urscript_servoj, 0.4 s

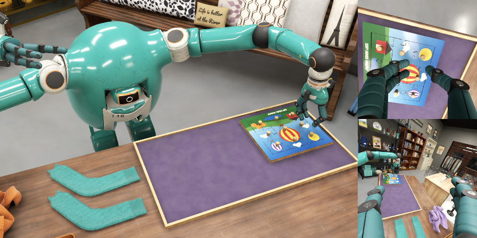R joints 44 88 51 119 -53 63 -107, 369 -234 439, 53 84 -12, 81 -46 36, 126, tips 0 -75 146, 12 74 147, -12 74 147. L joints 100 88 -59 71 -89 101 12, 552 511 94, 1 8 -100, 100 8 2, 30, tips 0 25 145, 12 -23 147, -12 -23 147. Torso joints 377. Base. Camera 1187 -259 873, -69 31 -65, 42 91 -2
servoj([0.7689, 1.5306, 0.8940, 2.0694, -0.9243, 1.1079, -1.8742]) # right
rq_move(0) # right
set_thumb([0.000, -0.075, 0.146]) # right
set_index([0.012, 0.074, 0.147]) # right
set_middle([-0.012, 0.074, 0.147]) # right
servoj([1.7500, 1.5367, -1.0335, 1.2386, -1.5549, 1.7644, 0.2153]) # left
rq_move(193) # left
set_thumb([0.000, 0.025, 0.145]) # left
set_index([0.012, -0.023, 0.147]) # left
set_middle([-0.012, -0.023, 0.147]) # left
set_torso([0.377])
set_base([0.000, 0.000, 0.0000])

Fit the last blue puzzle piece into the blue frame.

servoj([1.8010, 1.7396, -0.9492, 1.7450, -1.5676, 1.8177, 0.5321]) # left
rq_move(194) # left
set_thumb([0.000, 0.025, 0.146]) # left
set_index([0.012, -0.024, 0.147]) # left
set_base([0.000, 0.000, -0.0001])
